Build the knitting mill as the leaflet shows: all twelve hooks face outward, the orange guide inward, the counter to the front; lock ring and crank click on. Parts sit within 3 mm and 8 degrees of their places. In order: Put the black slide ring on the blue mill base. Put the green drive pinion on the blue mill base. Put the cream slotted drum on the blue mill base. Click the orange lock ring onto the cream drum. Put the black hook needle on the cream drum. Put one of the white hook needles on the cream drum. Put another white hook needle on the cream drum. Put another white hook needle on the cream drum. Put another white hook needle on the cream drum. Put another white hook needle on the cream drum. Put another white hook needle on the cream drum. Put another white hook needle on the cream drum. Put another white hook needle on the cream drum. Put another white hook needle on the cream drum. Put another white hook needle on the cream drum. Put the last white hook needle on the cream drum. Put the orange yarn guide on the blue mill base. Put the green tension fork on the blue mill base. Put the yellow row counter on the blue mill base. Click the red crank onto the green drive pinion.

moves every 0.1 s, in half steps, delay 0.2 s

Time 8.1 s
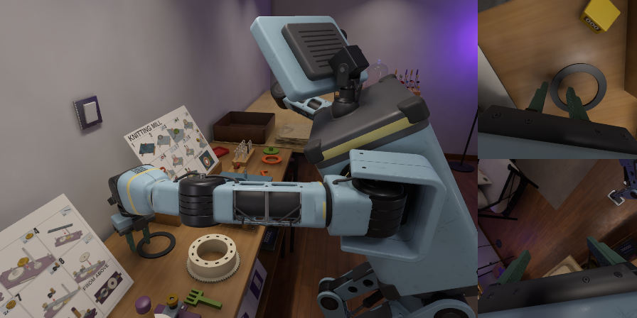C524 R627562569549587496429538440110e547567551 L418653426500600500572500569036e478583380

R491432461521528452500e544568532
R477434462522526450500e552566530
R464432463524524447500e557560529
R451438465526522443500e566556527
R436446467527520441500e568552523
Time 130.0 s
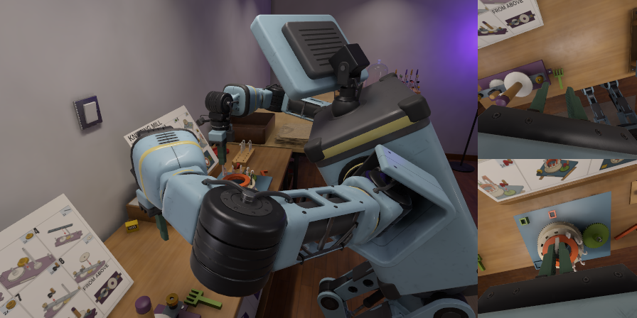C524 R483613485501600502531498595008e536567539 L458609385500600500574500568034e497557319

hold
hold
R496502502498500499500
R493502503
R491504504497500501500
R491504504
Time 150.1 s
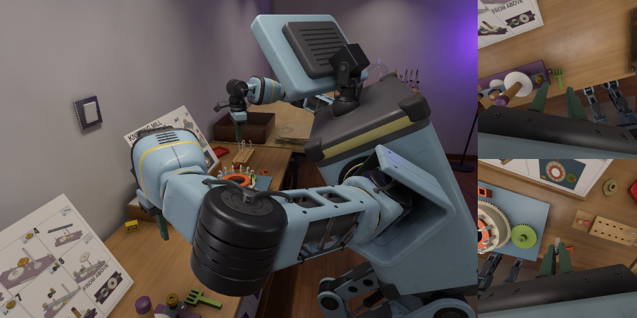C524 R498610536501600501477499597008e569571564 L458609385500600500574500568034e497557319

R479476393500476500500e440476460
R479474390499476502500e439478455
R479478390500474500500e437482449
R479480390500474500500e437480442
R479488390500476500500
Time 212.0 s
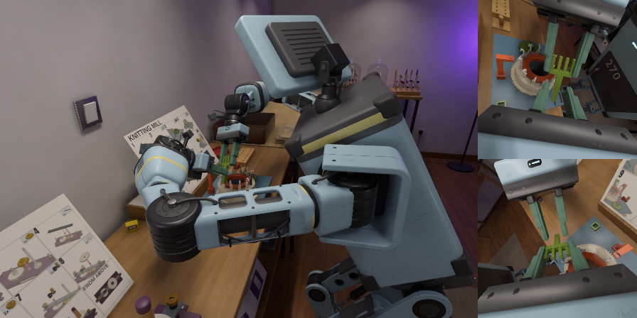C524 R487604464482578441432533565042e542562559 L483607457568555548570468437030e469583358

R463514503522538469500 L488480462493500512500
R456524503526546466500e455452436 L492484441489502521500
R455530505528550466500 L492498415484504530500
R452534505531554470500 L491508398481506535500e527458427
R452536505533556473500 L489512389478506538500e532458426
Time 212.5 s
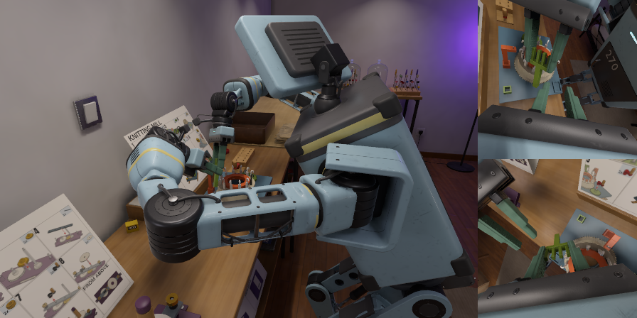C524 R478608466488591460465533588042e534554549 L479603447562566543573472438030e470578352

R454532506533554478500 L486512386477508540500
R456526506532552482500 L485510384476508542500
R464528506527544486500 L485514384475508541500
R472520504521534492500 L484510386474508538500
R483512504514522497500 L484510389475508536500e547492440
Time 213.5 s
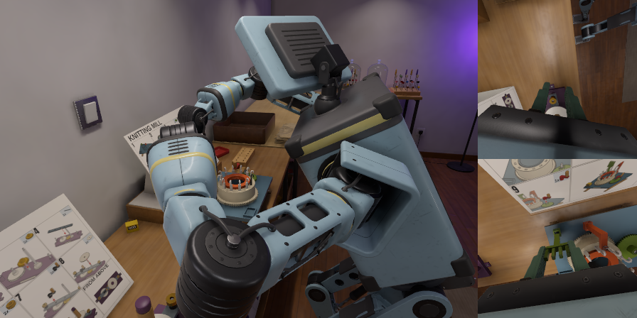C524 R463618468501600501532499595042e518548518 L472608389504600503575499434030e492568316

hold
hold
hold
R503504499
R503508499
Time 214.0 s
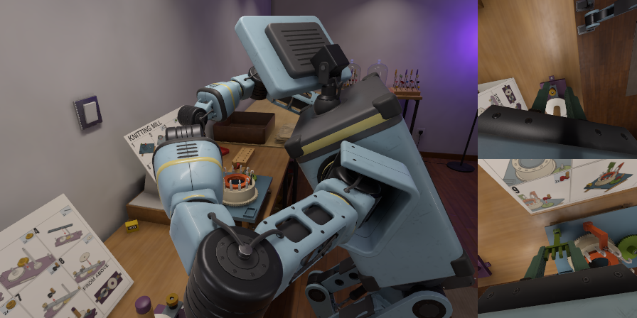C524 R463618468500600501532499595042e518548518 L471608384500600500575500433030e495569313

R502512501
R500512500
R500510500
R500510500
R500512500
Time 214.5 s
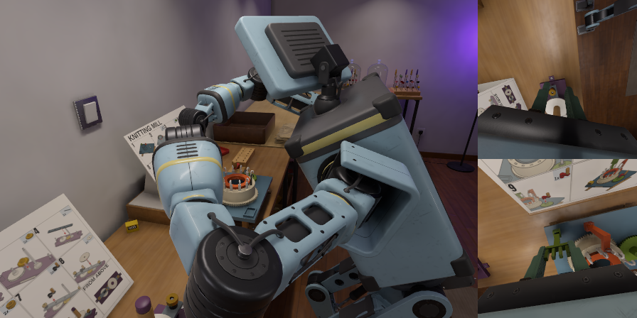C524 R463621468501600501532499595042e518549519 L471608385500600500575500433030e495569313

R500512500
R500512500
R500512500
R500512500
R500510500
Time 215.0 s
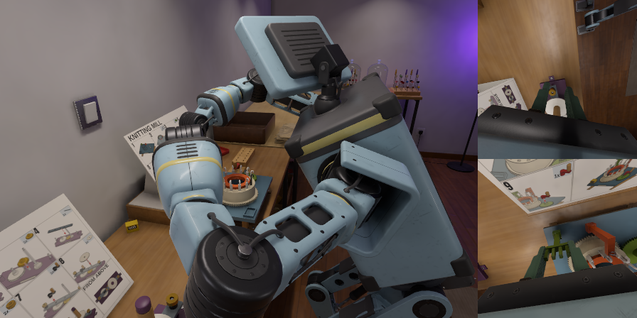C524 R463624468500600501532499595042e517550519 L471608385500600500575500433030e495569313

R500510500
R500510500
R500512500
R500510500
R500506500
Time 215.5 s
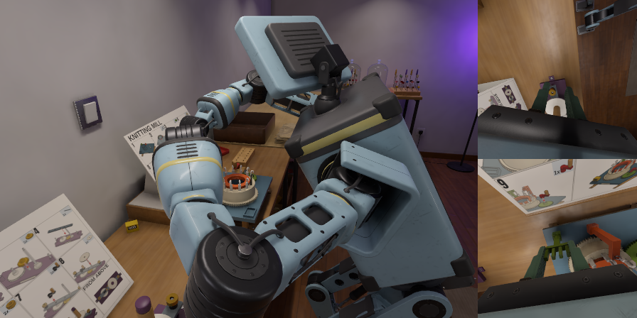C524 R463627468500600501532499595042e516551519 L471608385500600500575500433030e495569313

hold
hold
hold
R500500500500500500511 L500500500500500500523
hold
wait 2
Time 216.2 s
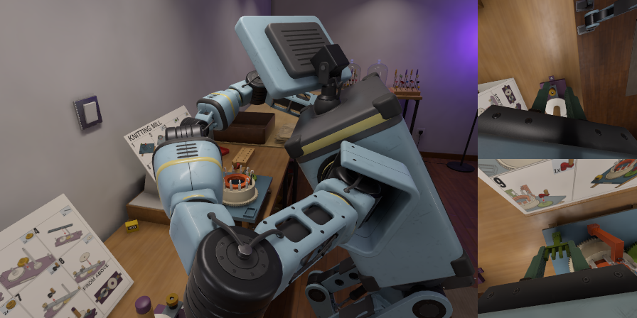C524 R463628468500600501532499595044e516552519 L471608385500600500575500433031e495569313

hold
hold
R500486500 L492498509502496501500
R500460500e508476498 L475494525502490501500
R508442514e519464512 L459502543504482500500
R520438536e531460533 L444522559508474503500
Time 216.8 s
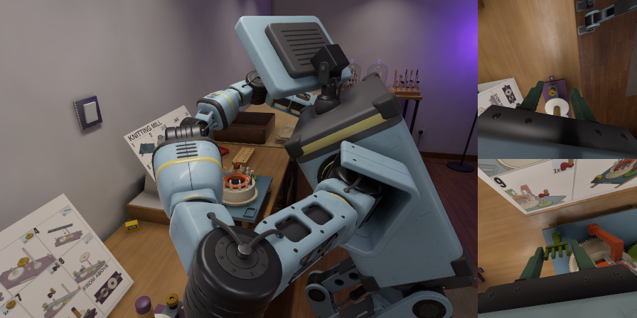C524 R463627468501600501532499595053e516552519 L470608385500600500575500434053e494569313

R535450562 L433536569510468504500
R547470583 L427540575510466504500
R555486598 L426544577511466502500
R555492600 L426544577511466502500e458510563
R556492599500498500500e566506586 L426544577511466502500e460508567
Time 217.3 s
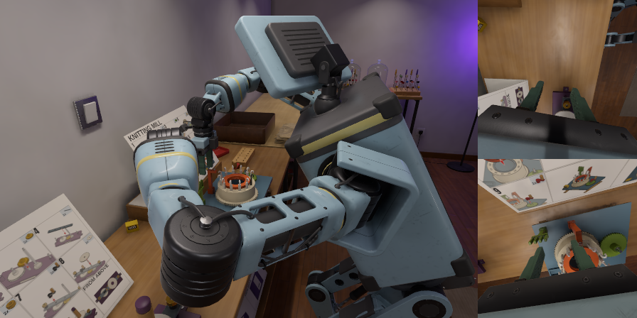C524 R470614480500600501532499595053e526543530 L455614401497600506589505455053e484568326

R556492599e572522589 L426544577512466500500
R556494599e576526583 L426544577512466500500
R555492598e577534576 L426542577512466500500
R555492600e582536570 L426544577512466500500
R555494600e587534561 L425544578513466498500
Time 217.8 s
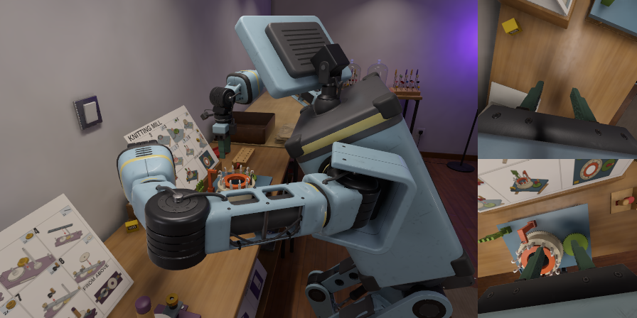C524 R486612507500600500531500595053e545545554 L435626421495599514599507485053e473572345

R556494599502502501500e587542554 L425544578513466498500
R556492599e586546547 L425544576513466498500
R553492597e584538536 L428540573513468498500
R548494586e574530525 L434536568511470497500
R541494575e565522517 L442532558511474497500
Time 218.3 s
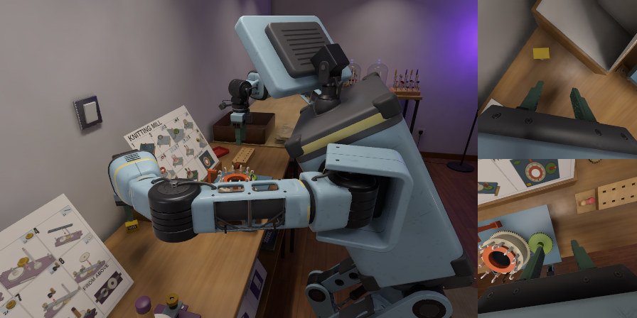C524 R502610533499600500532500595053e569556571 L416638442491597522598505518053e468580369

R535494562e548522511 L452526548510480499500
R526498542e531522507 L467520534506486499500
R511498521 L482508517502492501500
hold
hold
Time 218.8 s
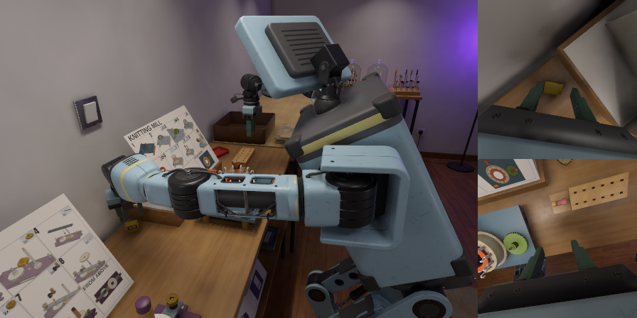C524 R512608551500600500532500595053e585564575 L402646456489595528592499538053e471587396

R499500497
hold
hold
R500500500 L500514493
L500530486502500501500
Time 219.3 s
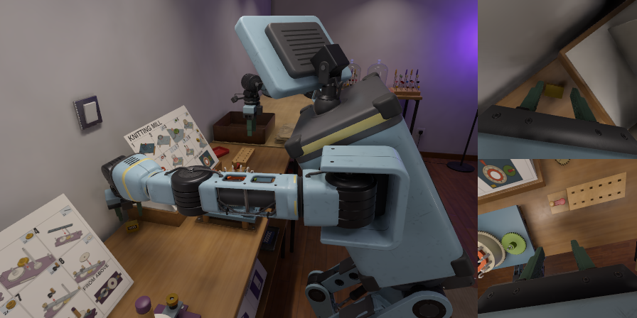C524 R513608552500600500532500595053e585564575 L402647457488595528592500539053e471587397

L501540487
L499536494
L500524500
hold
hold
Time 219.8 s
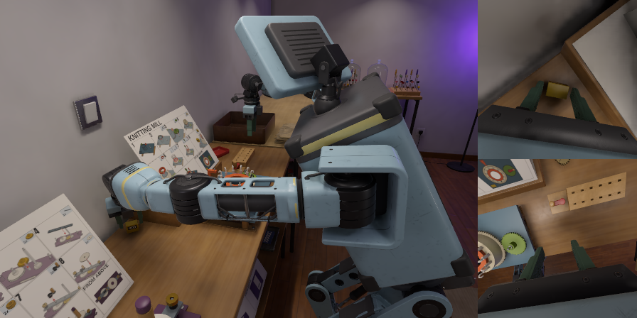C524 R513608552500600500532500595053e585564575 L401654454488595529592500539053e471591395

hold
L500500500500500500494
hold
L500500500500500500494
L500500500500500500494
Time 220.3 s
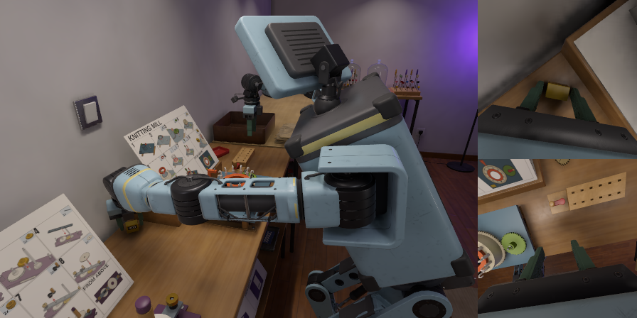C524 R513608552500600500532500595053e585564575 L402655454488595529592500539053e471592395

hold
L500500500500500500494
hold
L500500500500500500494
hold
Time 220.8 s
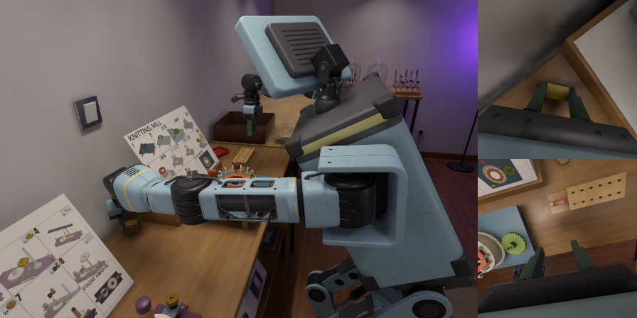C524 R513608552500600500532500595053e585564575 L402655454488595529592500539039e471592395

L500500500500500500494
hold
L510484495500498500500
L525466490500494500500
L539462482498490499500
L554474477498486499500
L563482475499486497500
L572484472499484497500
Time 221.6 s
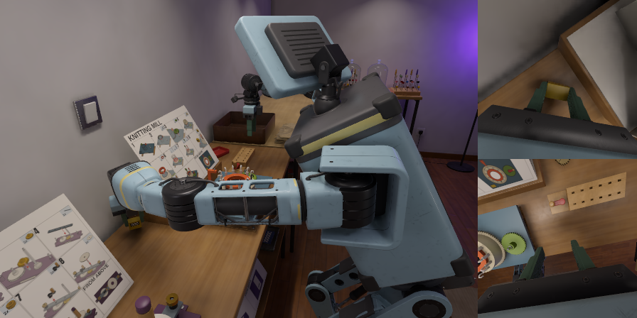C524 R513608552500600500532500595053e585564575 L406650452486595528590501543039e468588384

L583482465498480496500
L594480462497478498500
L603478463497476498500
L609476469499474497500
L612478475499472497500e510474461
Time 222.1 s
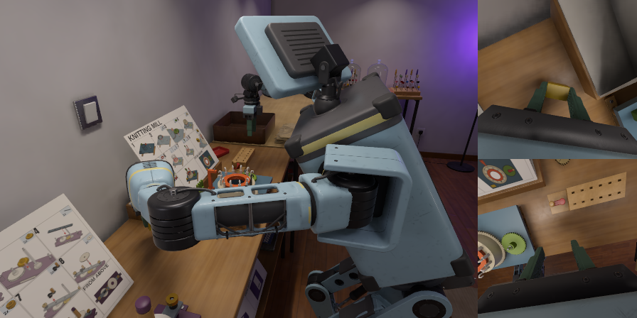C524 R513608552500600500532500595053e585564575 L427645444482595524581501558039e468581362

L614478486498472499500e506472483
L615476496498472499500
L615476508498472499500
L612476520498472499500
L609476530499474502500e488476568
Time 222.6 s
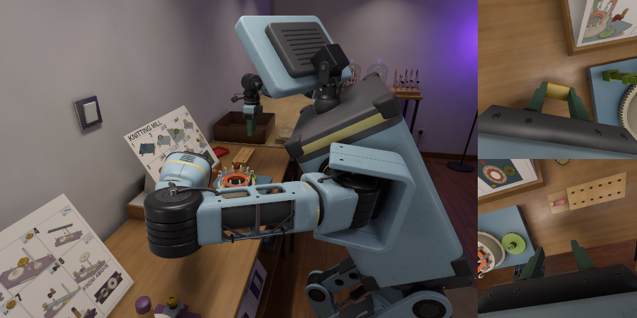C524 R513608552500600500532500595053e585564575 L457638439477595519564500577039e471575352

L607476536499474502500e490472588
L606478538499474502500
L602484540502474501500
L591492535502478501500
L567508525502484501500
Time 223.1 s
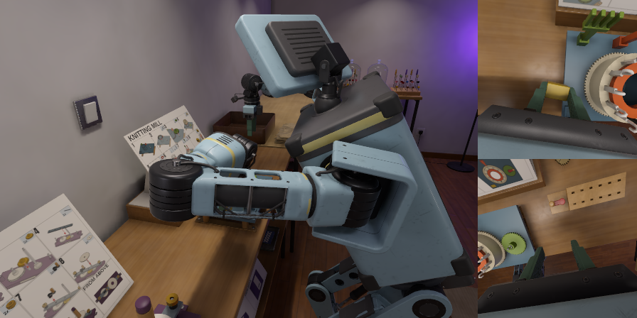C524 R513608552500600500532500595053e585563575 L487632446472595513543501590039e468569371

L542518516500490500500
L519514507500494500500
hold
hold
hold
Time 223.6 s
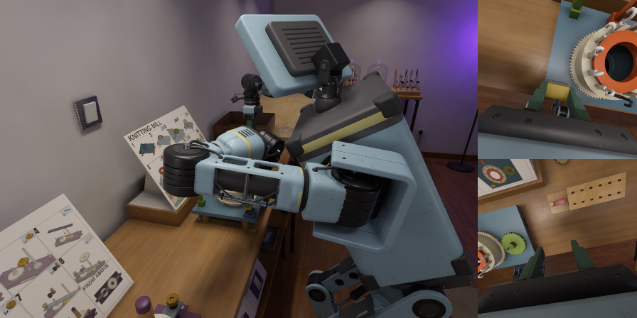C524 R513608552500600500532500595053e585563575 L503633453469595509530500595039e470570389

L502504501
L504506500501500498500
L503508499
L501510498e500500500
L503512499
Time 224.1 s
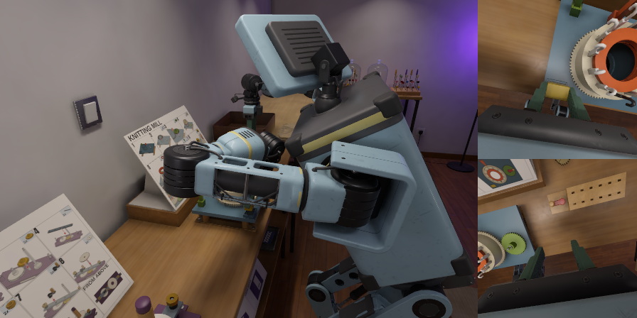C524 R513608552500600500532500595053e585563575 L503634453470595510530499595039e470570390

L502510501
L500510500502500501500
L500510500
L500510500
L500510500
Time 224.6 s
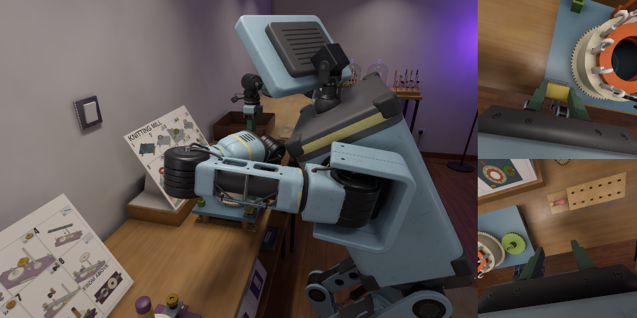C524 R513608552500600500532500595053e585564575 L503637453470595511530499595039e470571390

L500512500
L500510500
L500506500
hold
hold
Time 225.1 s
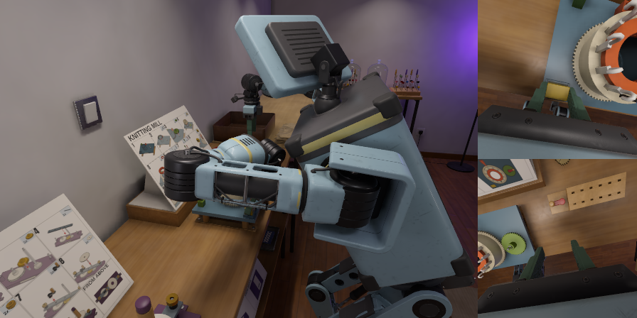C524 R513608552500600500532500595053e585564575 L503640453470595511530499595039e469573390

R500500500500500500488 L500502500500500500511
hold
hold
hold
R499500502500504500500 L500490500
R493500507500518500500 L498466499
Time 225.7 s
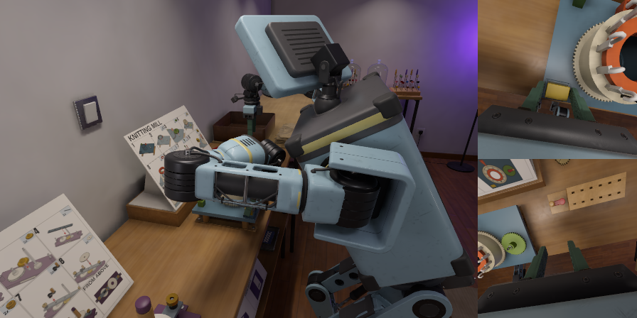C524 R513608552500600500532500595041e585564575 L503640453470595511530499595050e470574390

R485504512503534499500 L495440492498500499500
R479518518503552499500e491498499 L488422474498500496500e501450456
R475534522503564499500 L479416454497500493500e499448426
R474542524503570499500 L469420433498500492500e502460398
R471546524503570499500 L461430419497500489500e509474380
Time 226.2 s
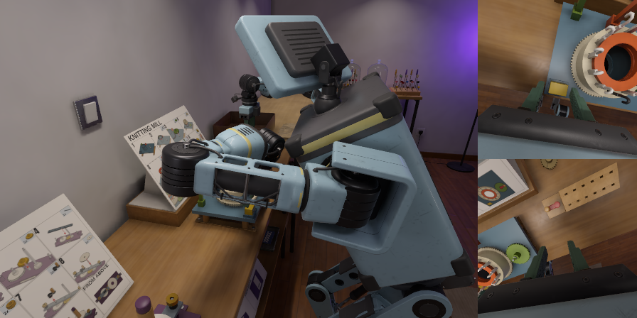C524 R510610555500600501553499585041e583563575 L502629450471595510530499595050e470567386

R471550524503572502500 L457442410496500488500e515488370
R471548524503572502500 L455450406494500487500e524498374
R472552525503572502500 L454456403494500487500e532508376
R472554525503570502500 L454458403494500487500e540510383
R474552524505566503500 L453460402494500487500e546512392
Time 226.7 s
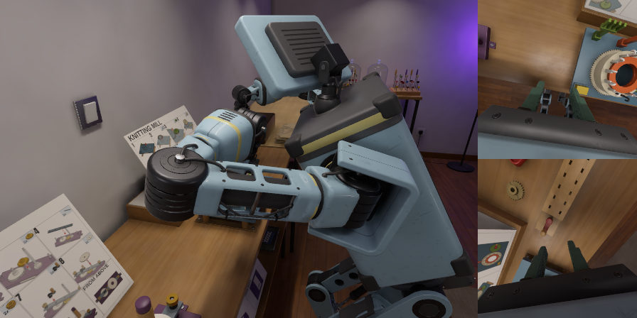C524 R502622561502600504594497533041e577564574 L492610428480598507530499595050e472561354

R477554521503560502500 L452462399494500487500e550514404
R483550516503544502500 L452470399494500487500e551518414
R489542510503528502500 L454484400494500487500e551520426
R495524504502514501500 L457510407495500490500
L465532424496500491500
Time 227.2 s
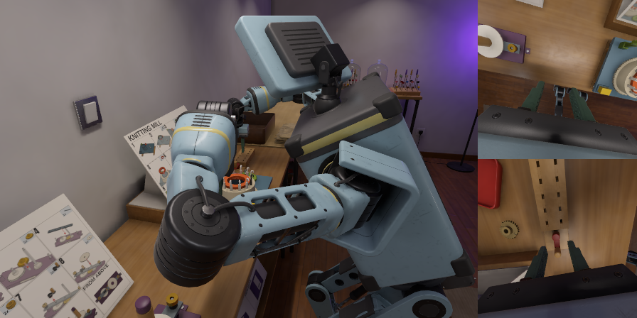C524 R496637567504600507597498477041e569567573 L479600401493600503530499595050e485564325

L477546453497500493500
L489546479
L498528496
hold
hold
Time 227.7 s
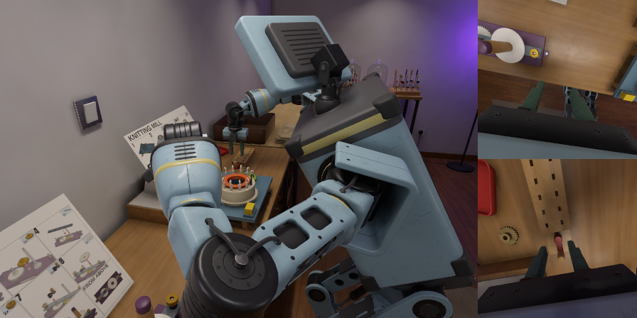C524 R496640568504600507596499471041e568568573 L471608384501600501530499595050e494572313

R501520498499502502500
R503542499498504503500
R502554501
R500554500
R501550498
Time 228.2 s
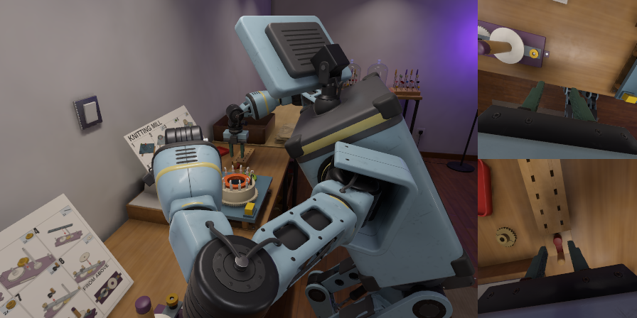C524 R496644568503600507595499469041e568570573 L471609385500600500530500595050e494572313

R500540500
R500522500
R500508500
hold
hold
